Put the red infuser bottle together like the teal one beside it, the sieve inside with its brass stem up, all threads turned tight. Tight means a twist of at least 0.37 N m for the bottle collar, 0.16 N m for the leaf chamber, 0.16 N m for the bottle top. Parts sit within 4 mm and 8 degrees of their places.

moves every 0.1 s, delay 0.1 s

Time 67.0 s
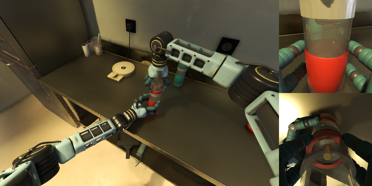C546 R522605360500600500600500494037t520476630i519529631m481532631r481472631e576555306 L521629359578499563563501422050t519534631i519468631m481468631r481534631e427603273

R500500498500577500500 Li502543481m502544479r502455479
R500500498500577500500 Li502543481m502544479r502455479
R499500498500577500500 Li502543481m502544479r502455479
R499499497500576500500 Li502543481m502544479r502455479
R499499497500576500500 Li502543481m502544479r502455479
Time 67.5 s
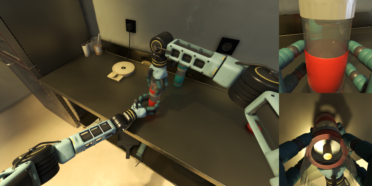C546 R522605360500600500538500408037t520476630i519529631m481532631r481472631e576555306 L520629359578499563563501422050t519534631i519468631m481468631r481534631e427603273

R499500498500576500500 Li502543481m502544479r502455479
R499500498500576500500 Li502543481m502544479r502455479
R499500498500576501500 Li502543481m502544479r502455479
R499499498500576501500 Li502543481m502544479r502455479
R499499498499576501500 Li503543481m502544479r502455479
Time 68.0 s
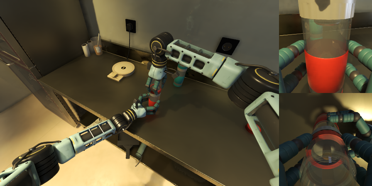C546 R522605360500600501435501424037t520476630i519529631m481532631r481472631e576556306 L520629359578499563563500422050t519534631i519468631m481468631r481534631e427602273

R499499498499576501500 Li503543481m502544479r502455479
R498499498499577500500e496497501 Li503543480m502544479r502455478
R498499498500563500500 Li503543480m502544479r502455478
R498499498500540500500 Li503543480m502544479r502455478
R499499499 Li503543481m502544479r502455479
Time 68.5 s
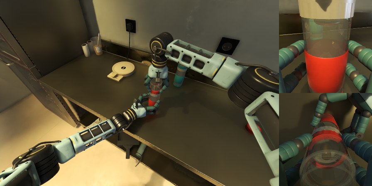C546 R522606360501600500402501518037t520476630i519529631m481532631r481472631e576555306 L520629360578499563563500422050t519534631i519468631m481468631r481534631e427602273

Li503543481m502544479r502455479
Li503543480m502544479r502455478
Li503543480m503544479r502455478
Rt499519493i501465486m501466487r501533486 Li503543481m503544479r503455479
Rt500507498i500487497m500488497r500512497 Li503543481m503544479r503455479
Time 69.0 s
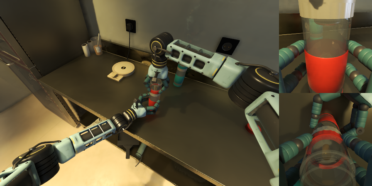C546 R522606360501600501404500527037t520476630i519529631m481532631r481472631e576555306 L520629360578500563563500422050t519534631i519468631m481468631r481534631e427602274

R499499499499498500500t500499500i500501500m500501500r500499500 Li503543481m503544479r503455479
Rt500497500i500503500m500503500r500497500 Li503543480m503544479r503455478
R500499499500493500500t500496500i500505500m500505500r500496500 Li503543480m503544479r503455478
R500499499500474500500t499492500i500507500m500507500r500495500 Li503543481m503544479r503455479
R501500499500450500500t499491501i500505500m500504500r500495500 Li503543481m503544479r503455479
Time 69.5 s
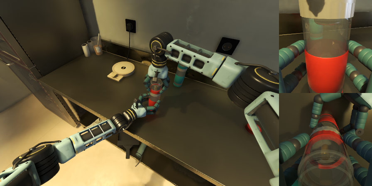C546 R522606360500600500403500525044t520471630i519532631m481535631r481467631e576555306 L520629360577500563563500423050t519534631i519468631m481468631r481534631e427602274

R501500499500433500500t499494501i500502500m500499500r500497500 Li503543481m503544479r503455479
R501500499500426500500t500498501r500499500 Li503543481m503544479r503455479
R500499499500424500500 Li503543481m503544479r503455479
R499499499500424500500 Li503543481m503544479r503455479
R499499499500424500500 Li503543480m503544479r503455478
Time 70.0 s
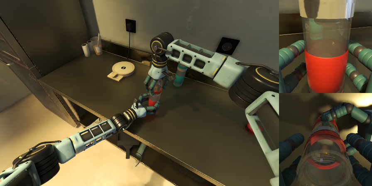C546 R522606360500600500419500441056t519463631i519536631m481537631r481463631e576555306 L521629360577500563563500423050t519534631i519468631m481468631r481534631e427602274

R500500499500424500500 Li503543481m503544479r503455479
R500500499500423500500 Li503543481m503544479r503455479
R500500499500423500500 Li503543481m503544479r503455479
R500499498500423500500 Li503543481m503544479r503455479
R500499498500424500500 Li503543481m503544479r503455479
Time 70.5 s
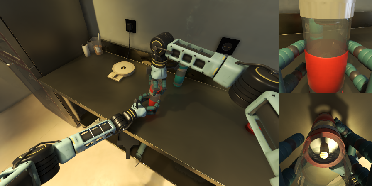C546 R522606360500600500528500404056t519464631i519536631m481537631r481463631e576555306 L521629360577500563563500423050t519534631i519468631m481468631r481534631e427602274

R500499499500424500500 Li503543481m503544479r503455479
R500500499500424500500 Li503543481m503544479r503455479
R500500499500423500500 Li503543480m503544479r503455478
R500500499501423500500 Li503543481m503544479r503455479
R500499499500423500500 Li503543481m503544479r503455479
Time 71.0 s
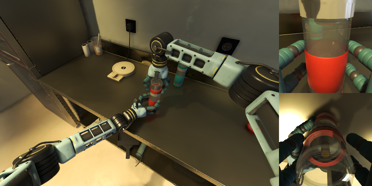C546 R522606360500600500599500483056t519464631i519536631m481537631r481463631e576554306 L521629360577500563563500423050t519534631i519468631m481468631r481534631e427602274

R500499499500424500500 Li503543481m503544479r503455479
R500499499500424500500 Li503543480m503544479r503455478
R500500499500424500500 Li503543481m503544479r503455479
R500500499500423500500 Li503543481m503544479r503455479
R500499499500423500500 Li503543481m503544479r503455479
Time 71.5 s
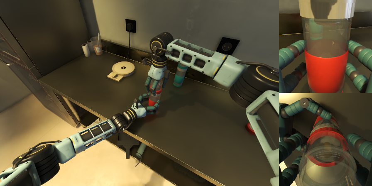C546 R522606360501600500559500581056t519464631i519536631m481537631r481464631e576554306 L521629360577500563563500423050t519534631i519468631m481468631r481534631e427602274

R500499499500423500500 Li503543480m503544479r503455478
R500499499500428500500 Li503543481m503544479r503455479
R500500499500448500500 Li503543481m503544479r503455479
Li503543481m503544479r503455479
Li503543480m503544479r503455478
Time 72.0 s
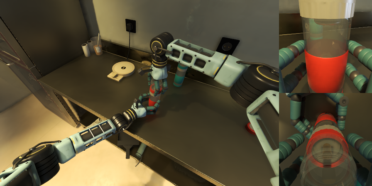C546 R522606360500600500466500594056t519464631i519536631m481537631r481463631e576554306 L521629360577500563563500423050t519534631i519468631m481468631r481534631e427602274

R500499499 Li503543481m503544479r503455479
Li503543481m503544479r503455479
Li503543481m503544479r503455479
Li503543481m503544479r503455479
Rt500505500i500495500m500495500r500505500 Li503543481m503544479r503455479
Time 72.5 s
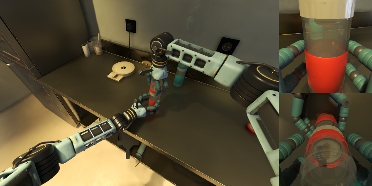C546 R522606360500600500462500592056t519464631i519536631m481537631r481463631e576554306 L521629360577500563563500423050t519534631i519468631m481468631r481534631e427602274

Li503543481m503544479r503455479
R500500499500501500500t500505500i500495500m500495500r500505500 Li503543481m503544479r503455479
Rt500505500i500501500m500500501r500505500 Li503543481m503544479r503455479
R500500499500502500500t500505500i500501500m500501500r500505500 Li503543481m503544479r503455479
Rt500505500r500505500 Li503543481m503544479r503455479
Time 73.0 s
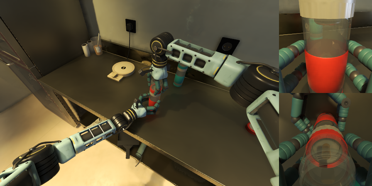C546 R522606360500600500463500593047t519470631i519534631m481534631r481469631e576554306 L521629360577500563563500423050t519534631i519468631m481468631r481534631e427602273

R500499499500506500500t500501500i500499500m500499500r500501500 Li503543480m503544479r503455478
R500499499500525500500t500511497i500481496m500480496r500517496 Li503543480m503544479r503455478
R500500499500547500500t500522492i500464488m500463488r500533488 Li503543481m503544479r503455479
R500500499500564500500t500529487i500455479m500455479r500543478 Li503543481m503544479r503455479
R500499499500570500500t499528488i500457480m500456480 Li503543481m503544479r503455479
